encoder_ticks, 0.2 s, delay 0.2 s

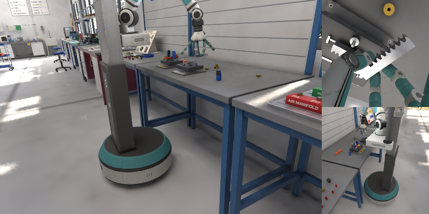R joints 38 29 115 4 34 69, 447 -292 945, 5 0 -100, -34 -94 -2, 21, tips 0 -16 150, 113 -37 129, 11 15 149, -13 17 149, -113 -37 129. Torso joints 741. Base. Camera -427 -1573 1150, 37 86 -35, 90 -42 -6
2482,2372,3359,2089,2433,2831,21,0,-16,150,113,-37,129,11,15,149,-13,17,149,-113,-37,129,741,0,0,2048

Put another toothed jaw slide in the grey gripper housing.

2482,2281,3480,2110,2399,3241,6,0,-11,147,113,-37,129,11,11,148,-12,14,148,-113,-37,129,741,0,0,2048
